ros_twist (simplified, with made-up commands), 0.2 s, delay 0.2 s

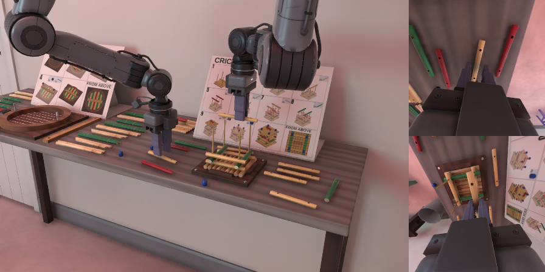R 326 -32 155, 0 0 -100, 100 1 0, 12. L 246 188 32, 0 0 -100, -98 22 0, 28. Base. Camera -629 -400 501, 83 42 -38, 46 -89 1

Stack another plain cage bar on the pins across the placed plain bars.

right_twist: {linear: {x: 0.000, y: 0.001, z: -0.020}, angular: {x: 0.00, y: 0.00, z: 0.00}}
right_gripper: {position: 0.000}
left_twist: {linear: {x: 0.000, y: -0.004, z: -0.055}, angular: {x: 0.00, y: 0.00, z: 0.00}}
left_gripper: {position: 0.028}
cmd_vel: {linear: {x: 0.000, y: 0.000}, angular: {z: 0.00}}
